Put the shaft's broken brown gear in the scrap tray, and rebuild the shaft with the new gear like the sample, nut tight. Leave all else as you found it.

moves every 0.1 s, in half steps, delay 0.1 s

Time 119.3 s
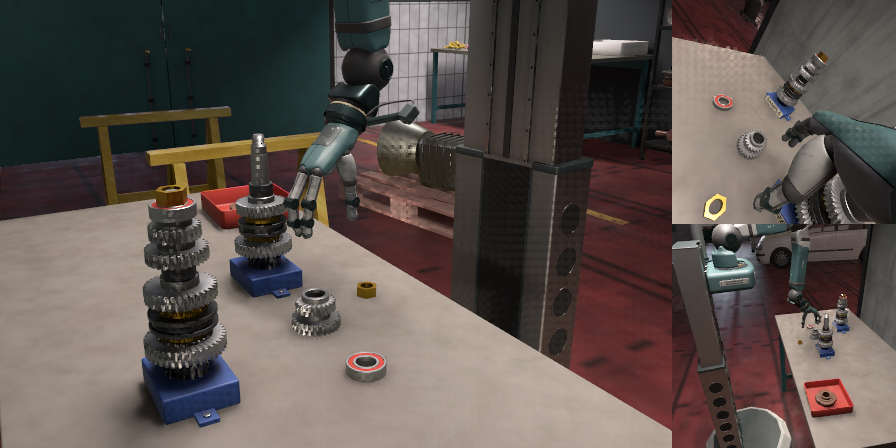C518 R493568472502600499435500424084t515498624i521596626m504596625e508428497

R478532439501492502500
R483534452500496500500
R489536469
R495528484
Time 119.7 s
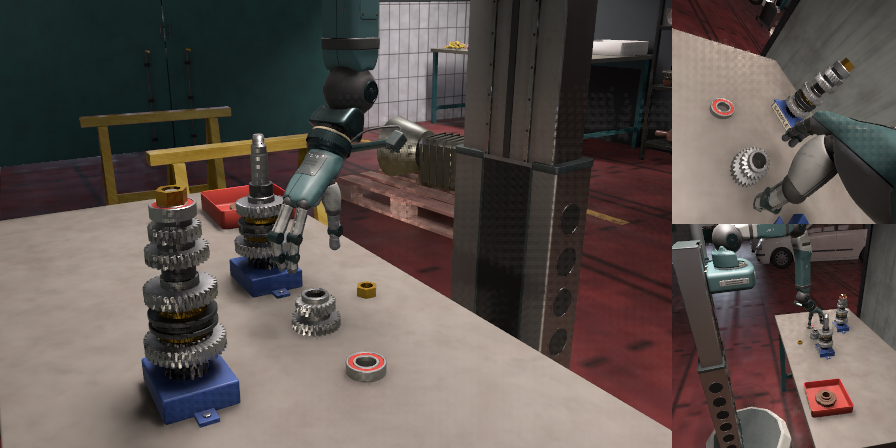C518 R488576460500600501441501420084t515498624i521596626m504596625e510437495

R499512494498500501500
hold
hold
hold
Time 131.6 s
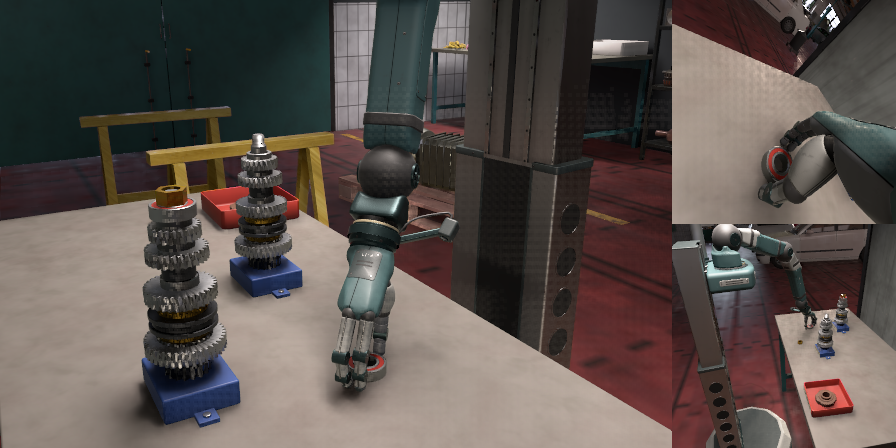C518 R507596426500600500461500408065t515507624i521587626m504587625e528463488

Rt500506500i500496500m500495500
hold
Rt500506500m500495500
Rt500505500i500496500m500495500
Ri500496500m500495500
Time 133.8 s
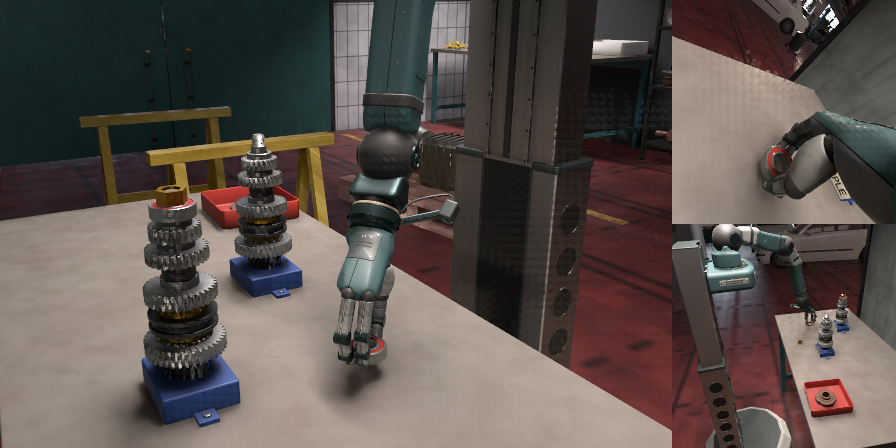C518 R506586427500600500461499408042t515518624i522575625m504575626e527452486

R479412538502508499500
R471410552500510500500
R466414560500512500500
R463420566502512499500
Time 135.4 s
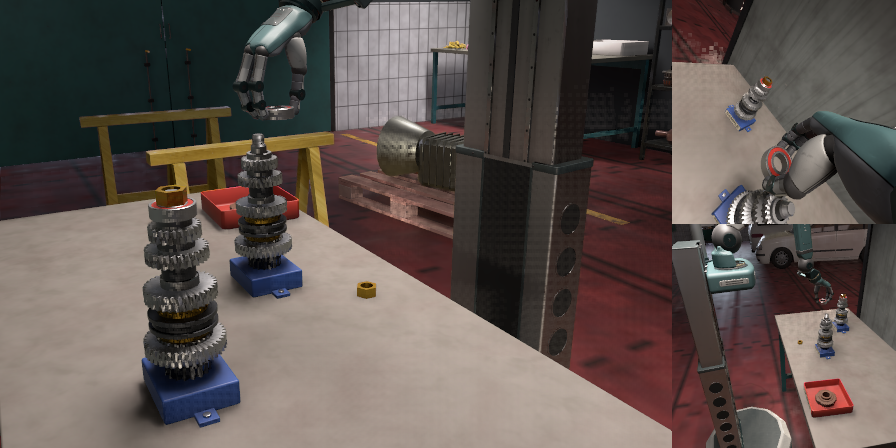C518 R475525484500600500424500435042t515518624i522575625m504575626e510387520

R474502543500510500500t502519496i499488498
R474510543501512502500
R474518546500512500500
R479526538500510500500
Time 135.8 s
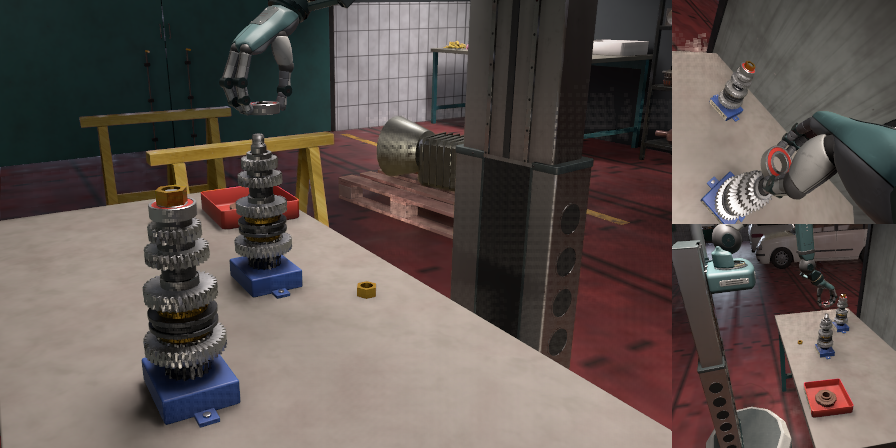C518 R469527494500600500419500442042t516518624i522575625m504575626e505389524

R487528524500506500500
R493518511
hold
hold
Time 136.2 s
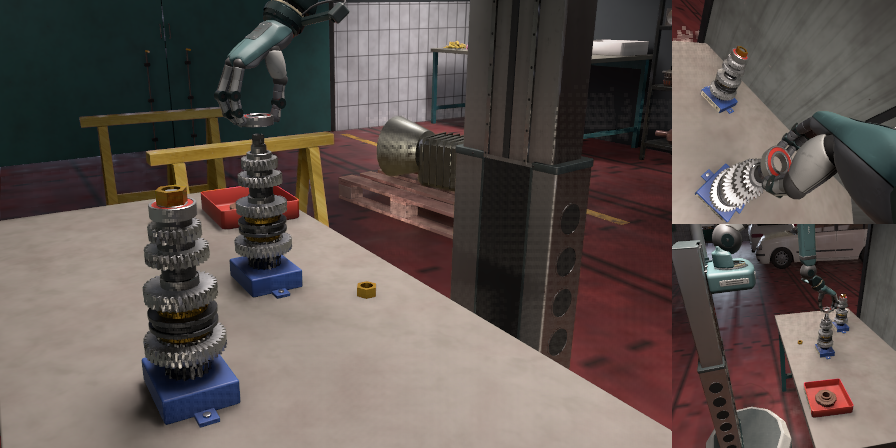C518 R468531497500600500417500444042t516518624i522575625m504575626e502392524

R499498503500500500500
hold
R500500500
R502502499
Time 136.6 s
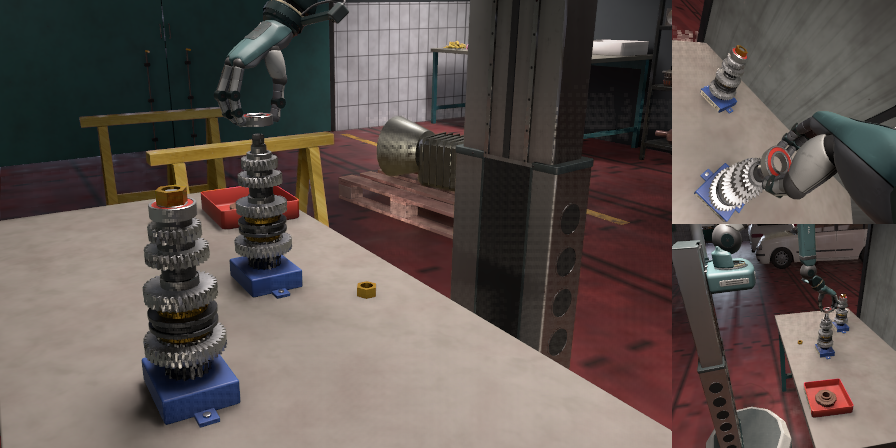C518 R467531497500600500417500444042t516518624i522575625m504575626e502392525

R501510502
R501520502
R500526500
R500528500
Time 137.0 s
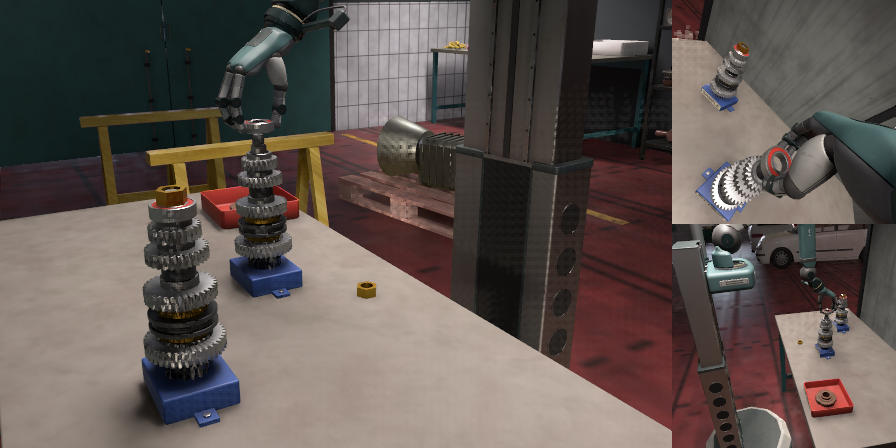C518 R468535497500600500417500444042t516518624i522575625m504575626e500396523

R500526500
R500524500t501514497i499491498m500494498
Rt500505500i500497500m500498500
Rt500499500i500501500m500501500
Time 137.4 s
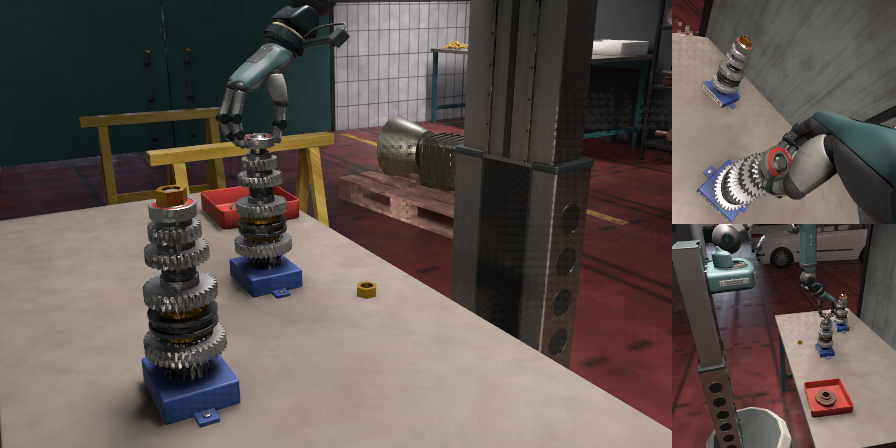C518 R468540497500600500417500444043t516517624i521575625m504575625e498400522

Rt500497500i500504500m500504500
R501500502t500495500i500505500m500505500
Rt500489500i500512500m500512500
R500496500t499492500i500509500m500509500
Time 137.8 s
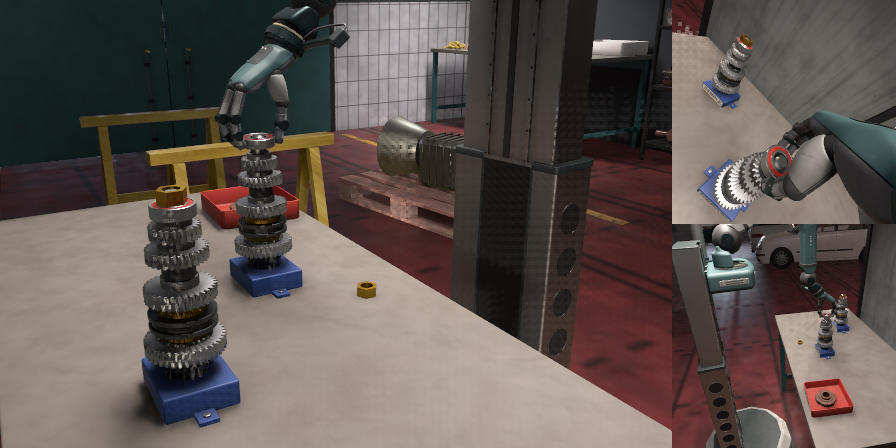C518 R468540497500600500417500444055t516511625i522582626m504581626e498400522

R500488500i500505500
R500480500499500503500t499509500i500494500m500492500
R500478500t500513500i500489500m500488500
R500478500498500501500t500512500i500489500m500488500
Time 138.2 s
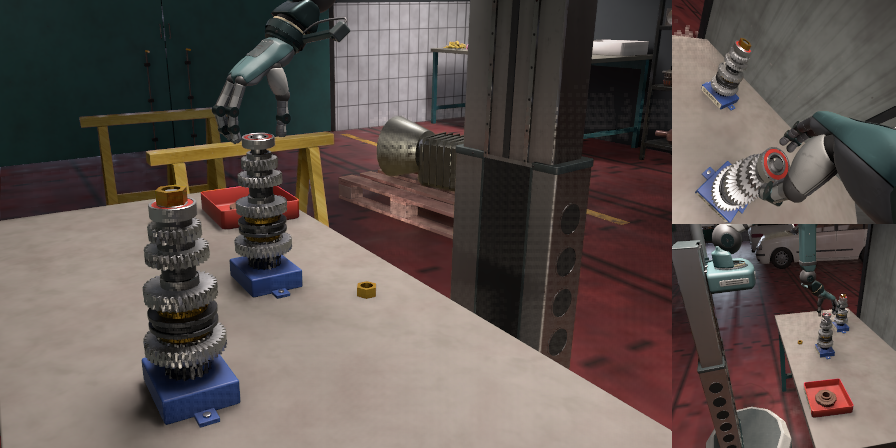C518 R468536497499600499417499444052t515514625i522582626m504580626e499397523

Rt500511500i500488500m500488500
R499496498t500508500i500494500m500494500
Rt500503500i500494500m500495500
R500500500i500498500m500499500
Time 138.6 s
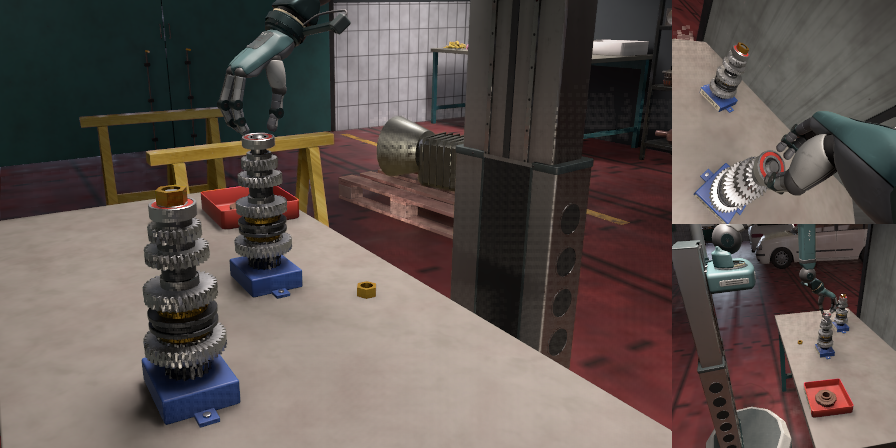C518 R467535497499600499417498444031t515524625i521571626m504570626e500395523

Rt500506499i499493499m500496499
R500508500t500507499m500497499
R500514500t501518495i499488497m500494498
R500516500t500498500i500502500m500501500
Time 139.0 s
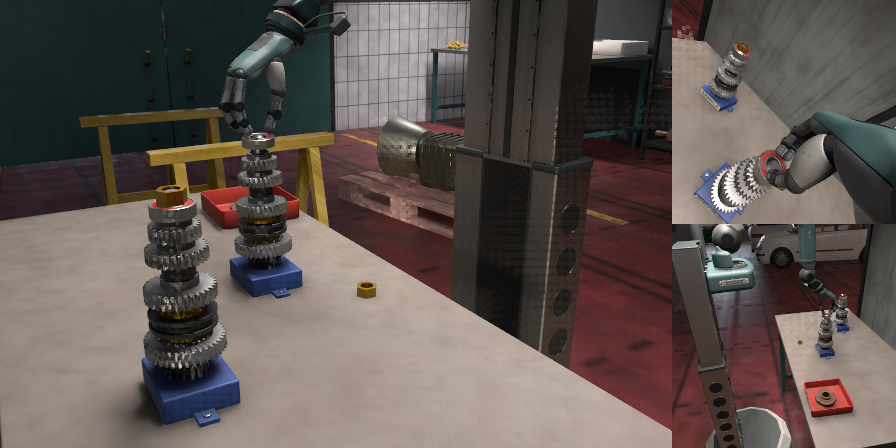C518 R468536497499600499417498444017t516532623i521563624m504565625e499397523

R501518502t499493501
R501522502t499487503m500505502
R501528502t499486503m500505502
R501536502t498485504i501505502m500506503
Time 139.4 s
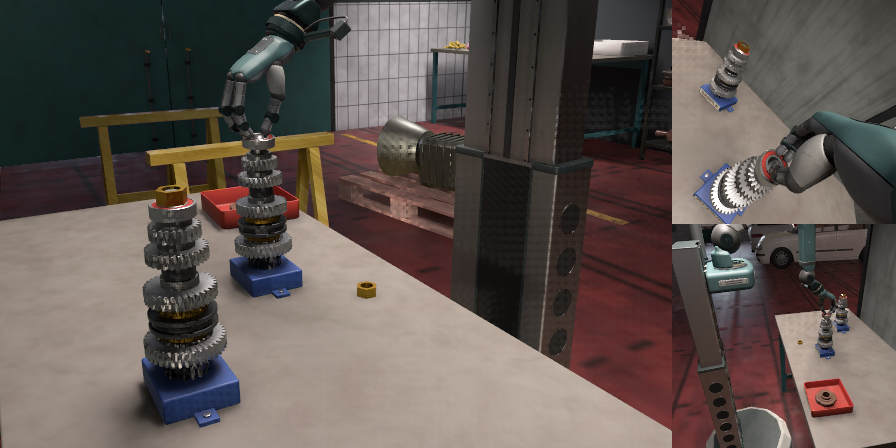C518 R467537497498600498417497444015t516534622i521564624m504564623e499398522

R502540503t499483504i501505502m500508504
R502542503t498483504i501506502m500509504
R501546502t498483503
R504540502t498485502i500506501m499507502
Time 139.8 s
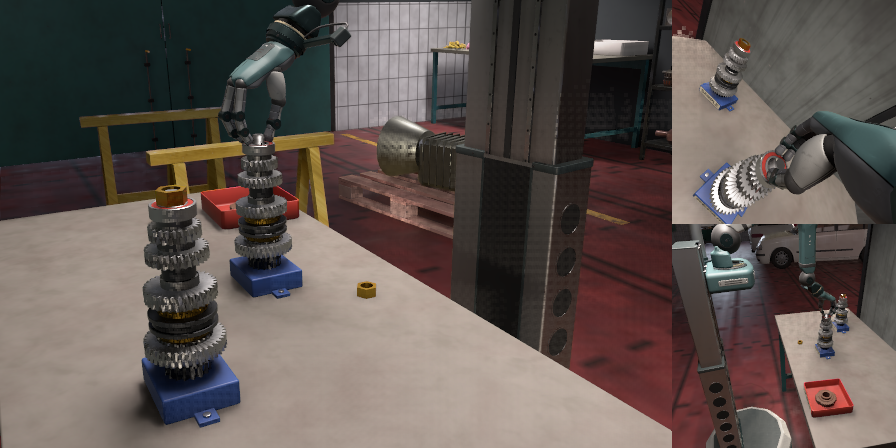C518 R467539497498600498417497445022t516529624i521565625m504567625e498400522

Rt498484502i500507501
Rm499507503
Rt499483503i500508502m500507503
Rt499482503m500507503
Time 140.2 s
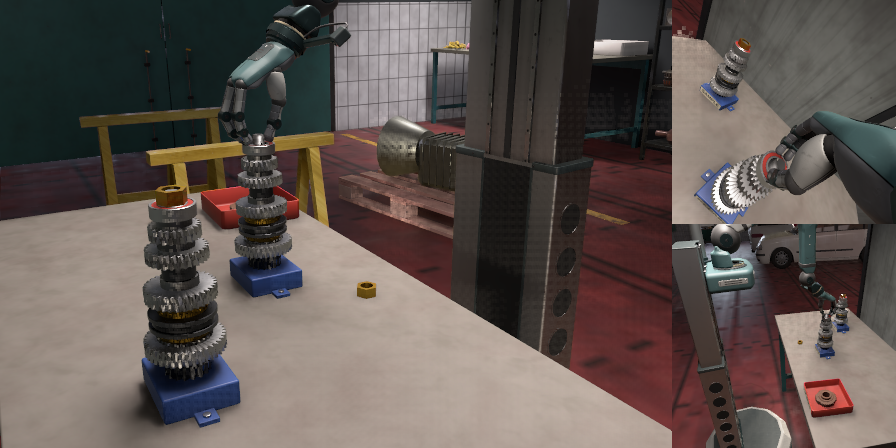C518 R467539497498600498417498445023t515529623i521567625m504567625e498400522

hold
Rt500481503i500503501m500507503
R502538503t500480502i500497499
R502524503t500480502i500495499
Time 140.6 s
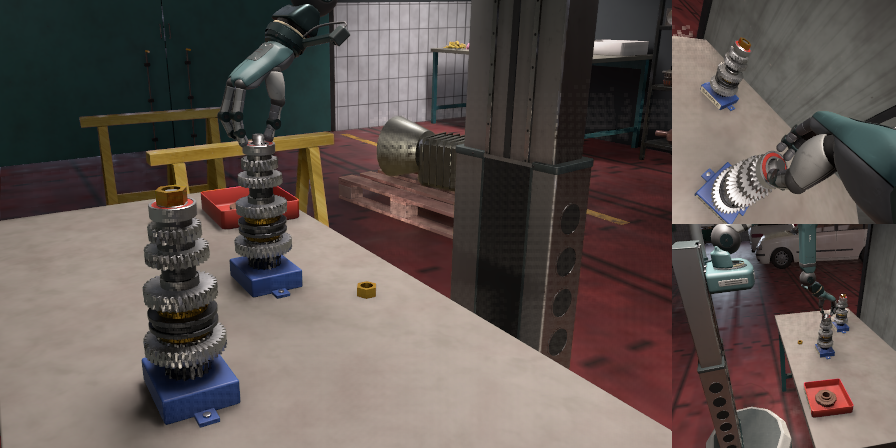C518 R467539496499600499417498445027t515528624i521572627m504568625e498399522

R502508503t500474501i500502499m500513502
R502494503t501465499i500512500m500524501
R501482502t501485499i500512500m500524500
R501470502500500500500t500504499m500506499
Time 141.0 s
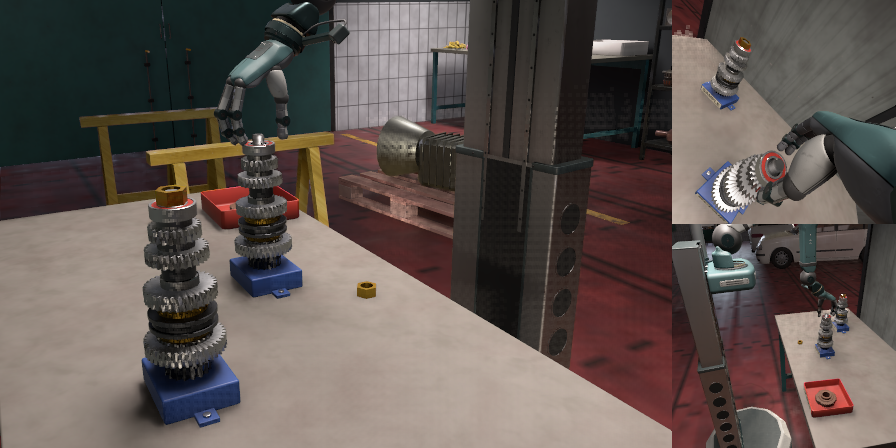C518 R467537497499600499417499444072t515497625i521579626m504589627e499397523

R501468502502500499500t500514500m500494499
R500482500m500491499
R500496500
hold
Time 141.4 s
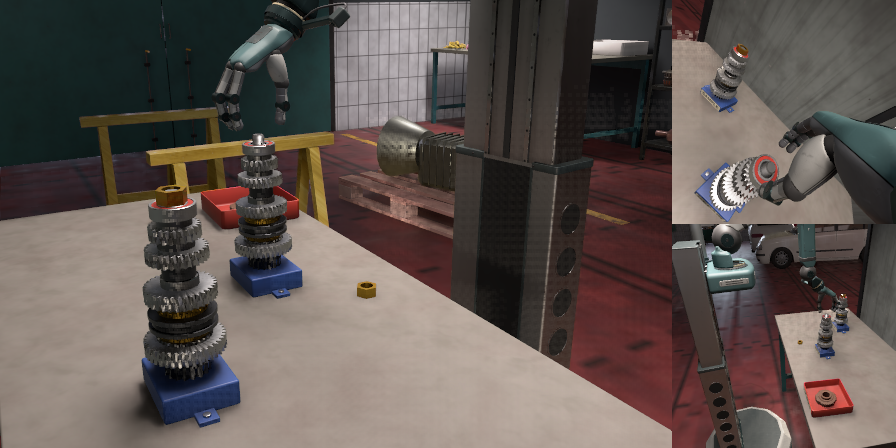C518 R468533497500600500417500444057t515510625i521582626m504583625e501393524

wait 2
Rt499498500i499504500m500495498
Rt500491501i498512501m500482489
Rt500483500i496519500m501468472
Rt500480498i495519497m502468461
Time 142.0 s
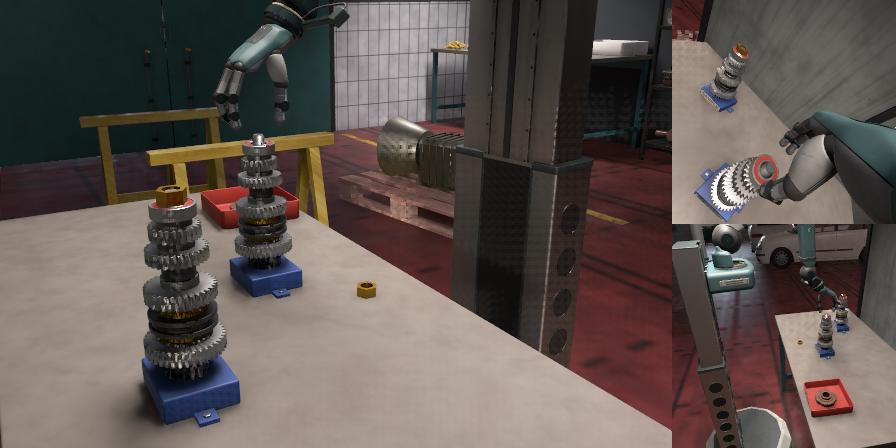C518 R468533497500600500417500444059t515505625i520590627m504570618e501393524

Rm502481462
Rt500492498m501493477
hold
Rm500500497
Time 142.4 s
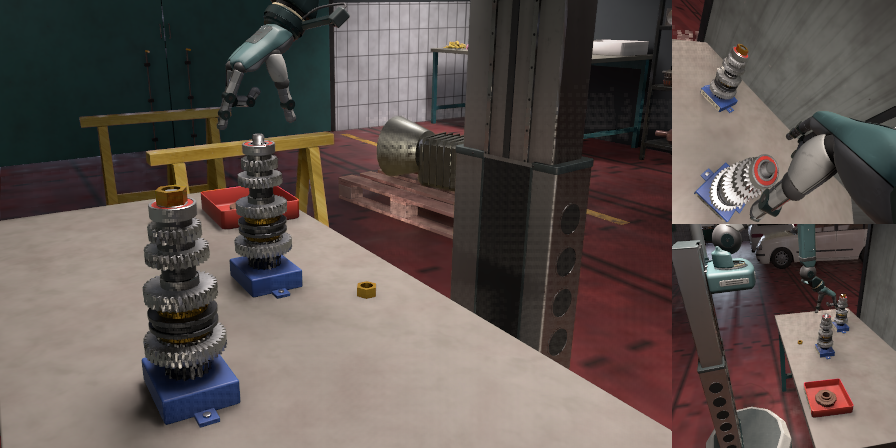C518 R468533497500600500417500444071t515488623i515605623m506544576e501393524

hold
Rm500500499
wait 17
R518514494500496500500t500502501i500496502
R536530490500492500500t500512501i500481502
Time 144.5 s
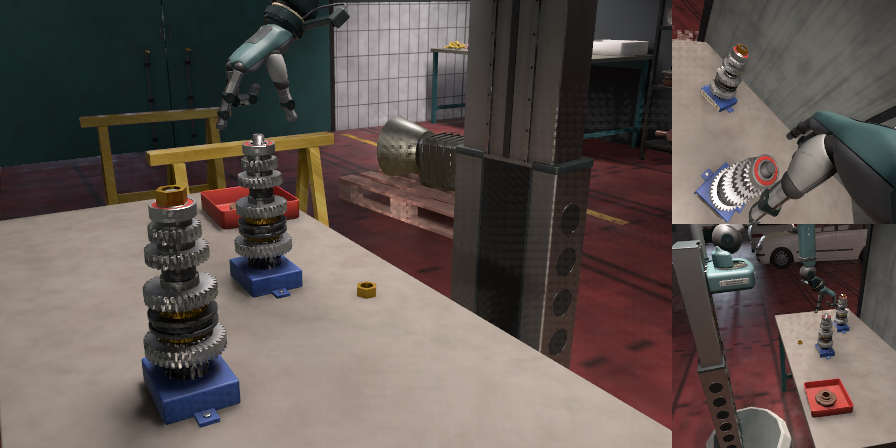C518 R469534497500600500418500443072t515488623i515605624m506544574e501394523

R555548483502488499500i500482502
R570562477500484500500t500512501
R577570477500484500500t500508499i500491499
R579574476500482500500t500506499i500490500
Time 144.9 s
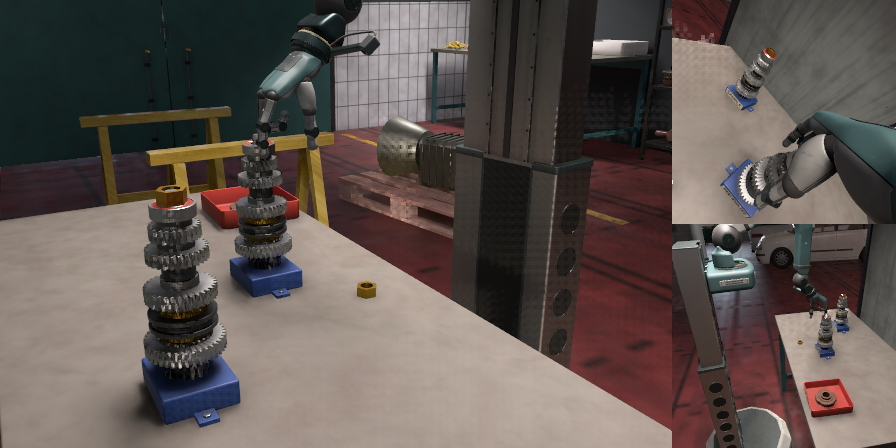C518 R483547493500600500424500435048t515502625i515586626m506544574e501406513

R576578476500482500500t500510500i500490500
R571580479500482500500t500512500i500495500
R559576481500486500500t500511500i500498500
R547566486499488498500t500501500i500495500
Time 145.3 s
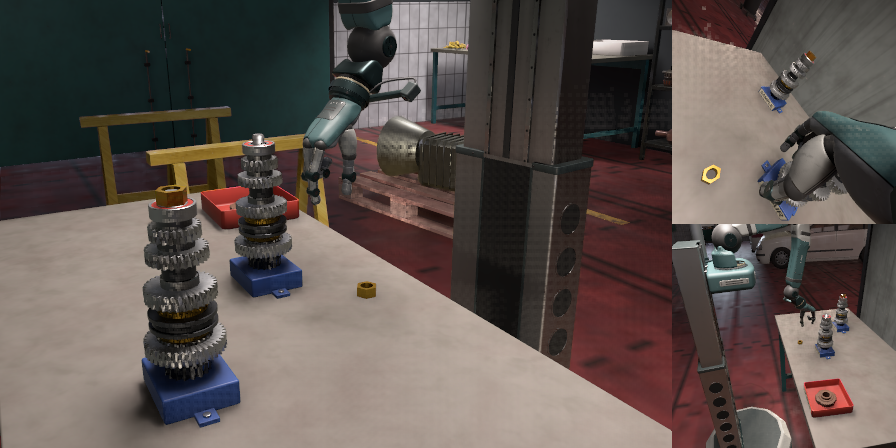C518 R497564488500600501433500425031t515514625i515577625m506544574e504424501

R533552490500492500500t501512498i502483497m500500498
R522542494500494500500t500503499i500496499m500500499
R519548493498494501500t500502500i499505500m500500501
R519558493m500500501
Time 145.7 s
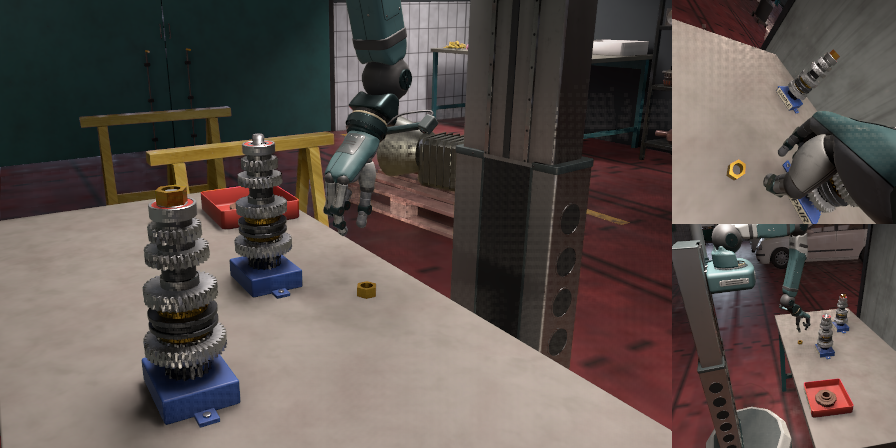C518 R503575487500600500438500422023t516519624i516570625m506544574e507436497

R514556496500496500500
R508544498
R504524500
hold
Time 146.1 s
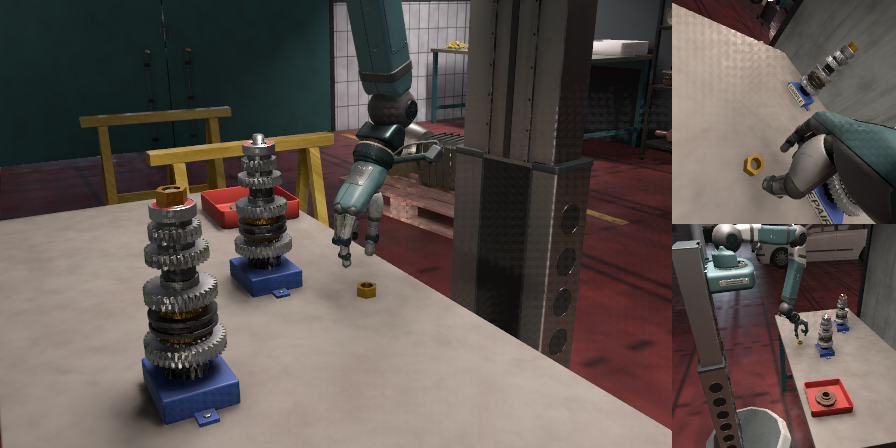C518 R505584486500600500439500421027t515517624i515576625m506544574e508446496

R500500500
hold
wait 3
R508514493500498500500
R515530486500494500500
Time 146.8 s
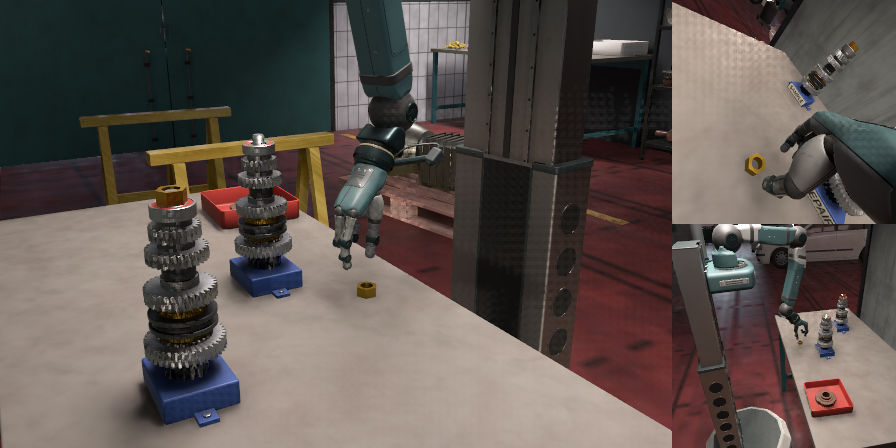C518 R506586485500600500440500420027t515517624i515576625m506544574e509447496

R515536486500494500500
R510536489500496500500
R506534494
R503530498
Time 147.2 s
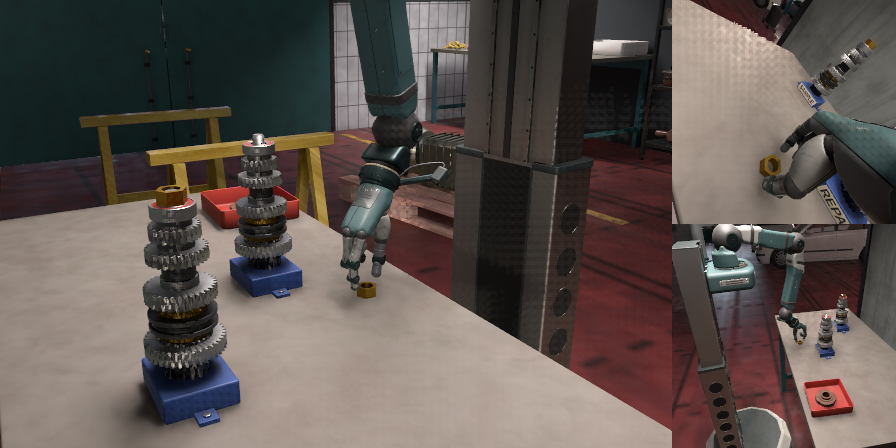C518 R508594483500600500442500418027t515517624i515576625m506544574e512454495

R502518499
R500504500
hold
Rt500507500i500495500
R500500500t500513500i500489500
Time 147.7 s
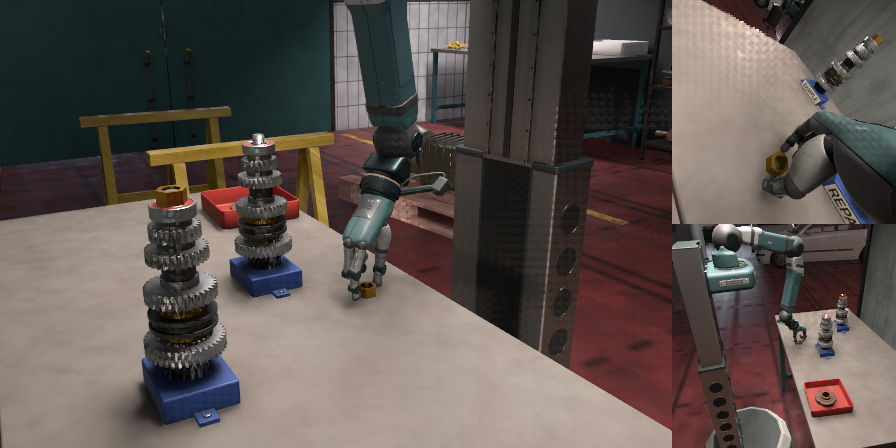C518 R508596483500600500442500418027t515518624i515576625m506544574e512456495

Rt500513500i500489500
Rt500510500i501489500
Rt500503499i501497499
Rt501507497i502492497m500500497
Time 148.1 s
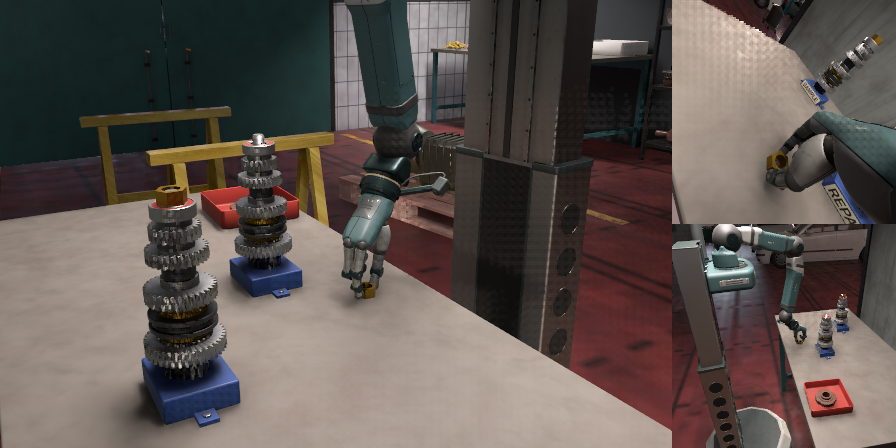C518 R508596483500600500442500418013t515528625i515567626m506543574e512456495

Rt501512496i502488496
Ri501489497m500500497
Rt501513497i501488497m500500497
Rm500500497
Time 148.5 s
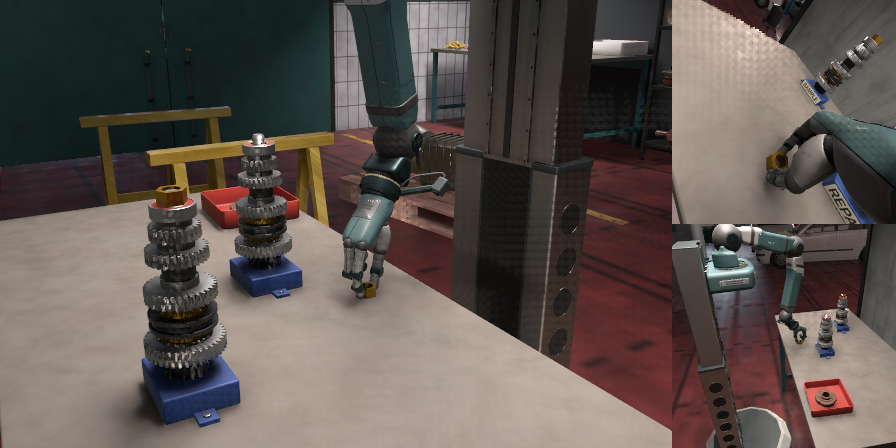C518 R508596483500600500442500418012t515528624i516567625m506544571e512457495

Rm500500497
hold
Rm500500497
R500498500
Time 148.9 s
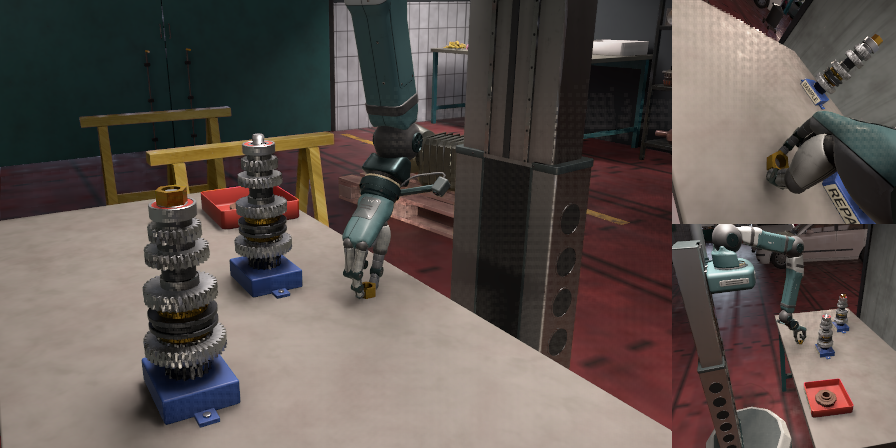C518 R508596483500600500442500418012t515528624i516567625m506544567e512457495

R500486500
R500470500m500500497
R498454501
R497438502
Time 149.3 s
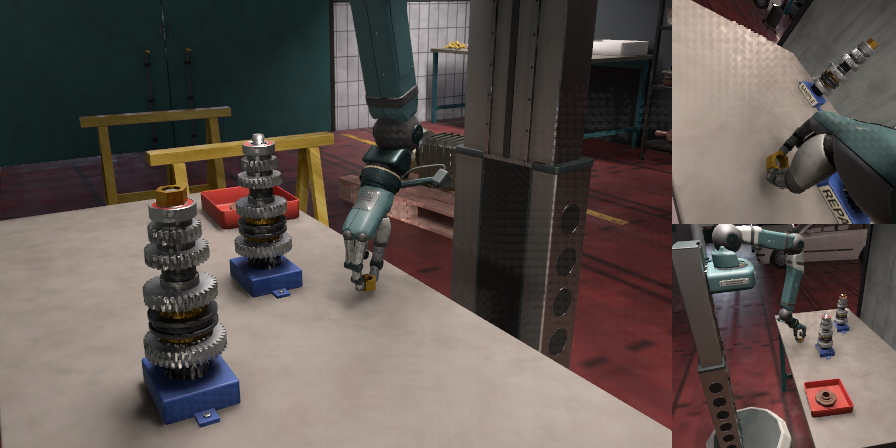C518 R508590483500600500442500418012t515528624i515567625m506544564e512451494

R489418504500504500500m500501499
R479402508500506500500
R469396511500508500500
R465398511502510499500
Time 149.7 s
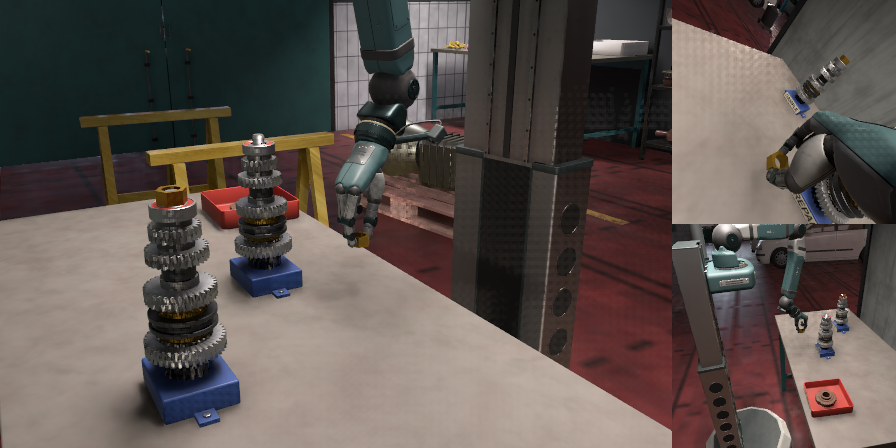C518 R504569485499600500439499421012t515528624i515567625m506545563e509430497

R462400514502512499500
R458400516500512500500
R456402517500512500500
R455402515500512500500
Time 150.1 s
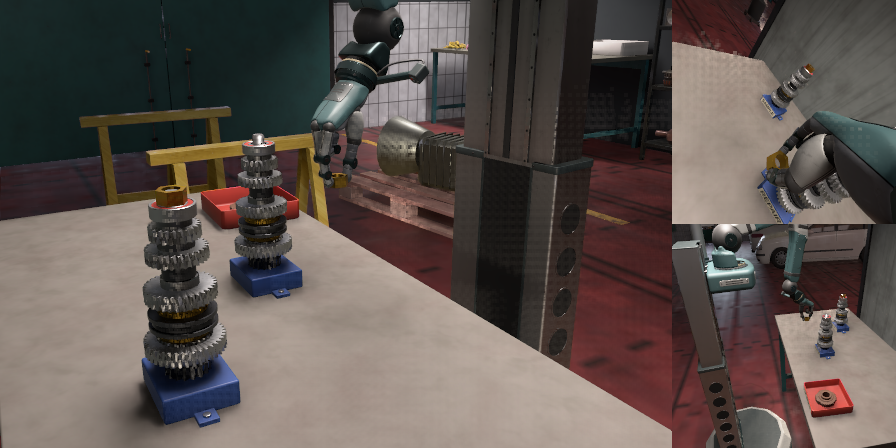C518 R495547488500600500432500427012t515528624i515567625m506545563e507407506

R451404515500512500500
R444410519500514500500
R437428523500516500500
R435448524500516500500
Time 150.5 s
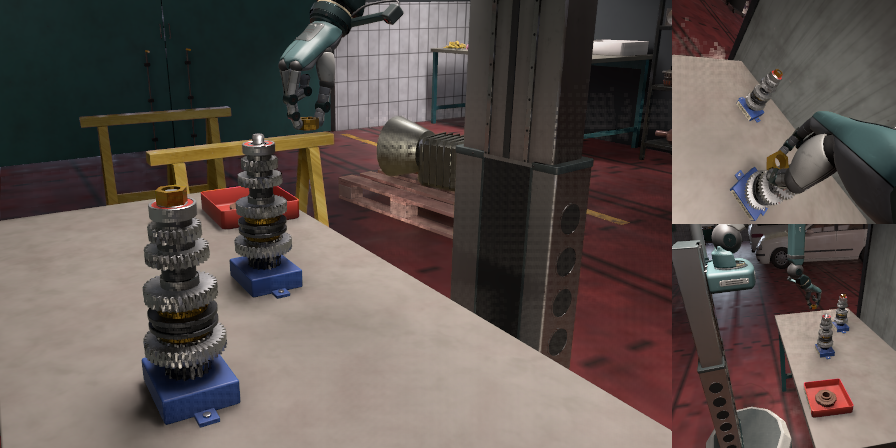C518 R484528491500600500425500434012t515528624i515567625m506545563e509388519

R444474519502512499500
R454494516502510499500
R456510517500510500500
R455518518500510500500
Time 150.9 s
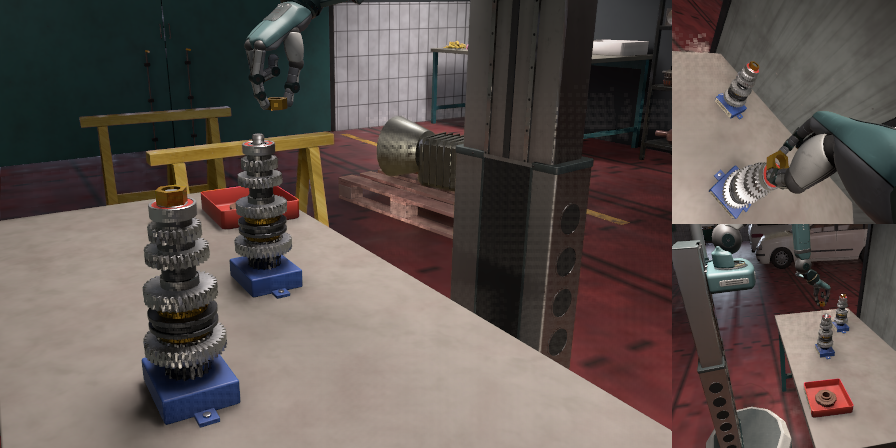C518 R473526495501600500419501441012t515528624i515567625m506545563e507387524

R462526514501508502500
R476530510
R490518506
R497506502498502501500
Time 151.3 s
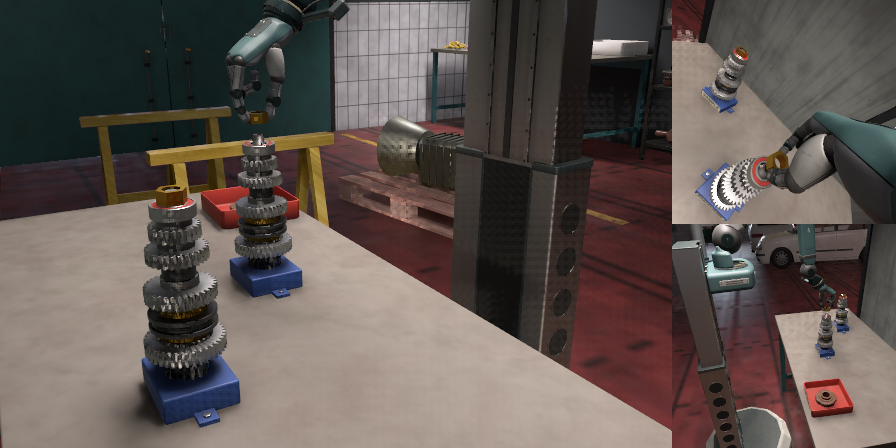C518 R467531497500600501417500444012t515528624i515567625m506545563e502392525

hold
R501500502500500500500
hold
hold
R500510500
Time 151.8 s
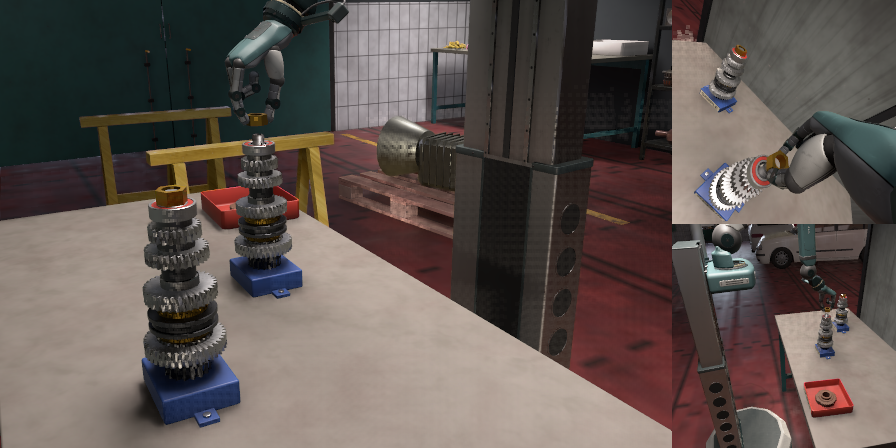C518 R467531497500600500417500445012t515528624i515567625m506545563e502392525

R501520502
R501524502
R500520500
R502512499
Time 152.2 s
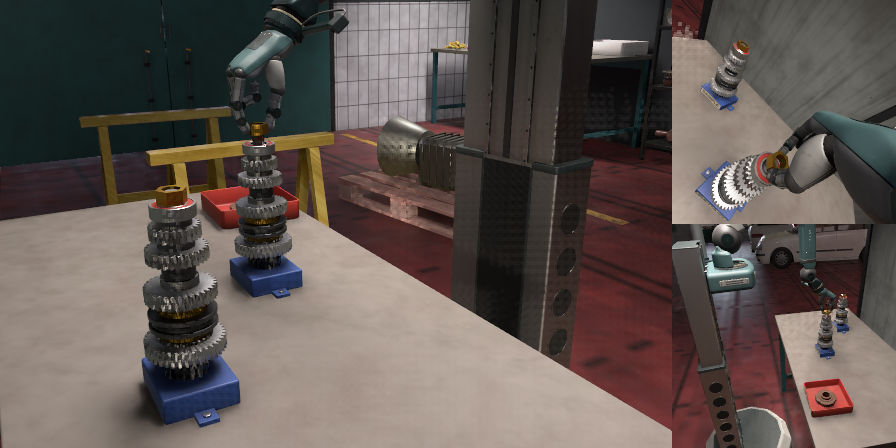C518 R468536497500600500417500445012t515528624i515567625m506545563e499396523

hold
R500500500
Rt503512497
Rt502509498i501491498
R500498500t500503499i500497499
R500496500t500499500i500501500
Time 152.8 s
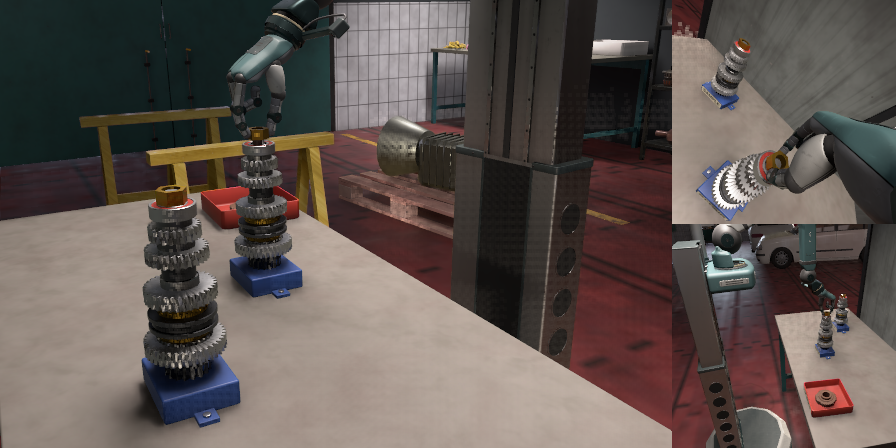C518 R468537497500600500417500445013t515528624i515567625m506545563e499397523

Rt500497500i500503500
R500498500t500495500i500505500
Rt500486500i500513500m500499505
Rt500489500i500509500m500498507
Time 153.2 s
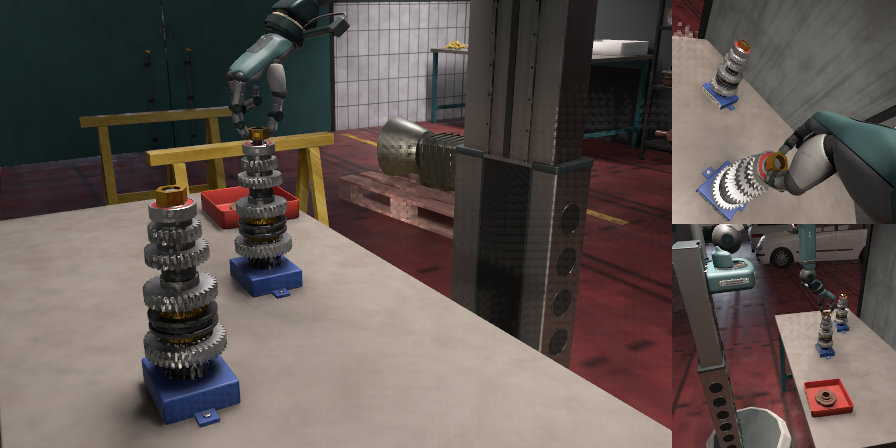C518 R468536497500600500417500445022t515521624i515574625m506544564e499396523

R504502502m500498508
R508504505t500498500m500500506
R509504507m500501504
R509502507m500501503
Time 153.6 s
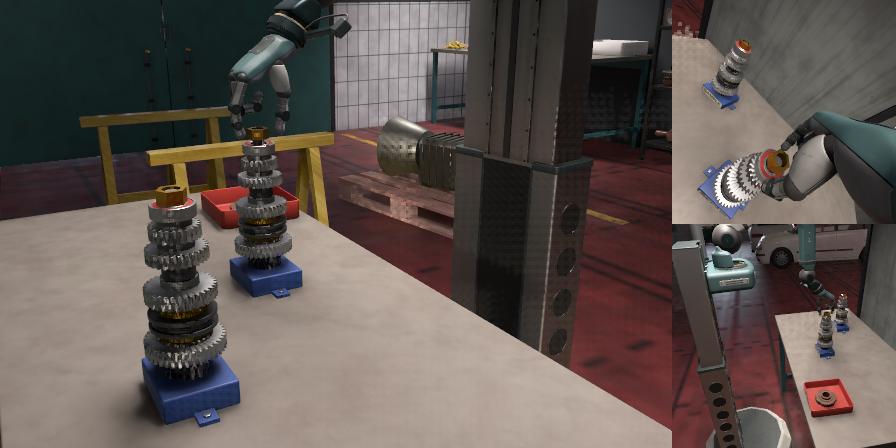C518 R469537498500600500417500445032t515514624i515579625m506543572e499397523

R509502507
R507502508
R504502523500504500500
R505500539500508500500
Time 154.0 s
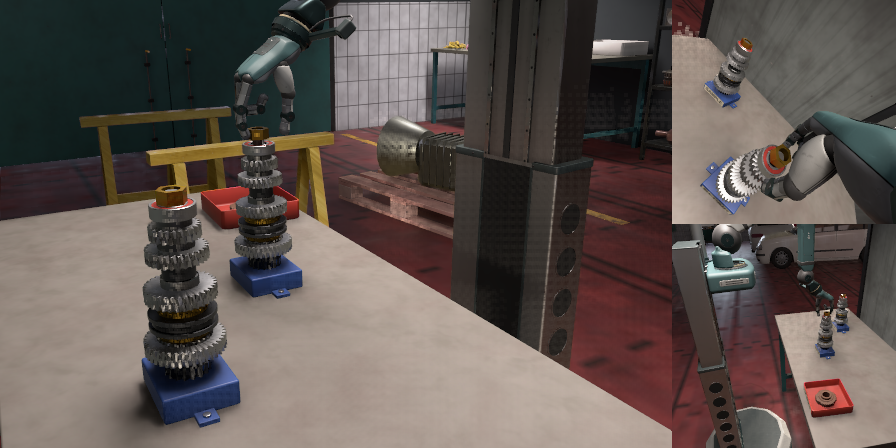C518 R470537501500600500416500446034t515514625i515582625m506543574e499397524

R515500540
R528500528i500495500
R538500505500496500500i501494500
R537500485500492500500i501493501
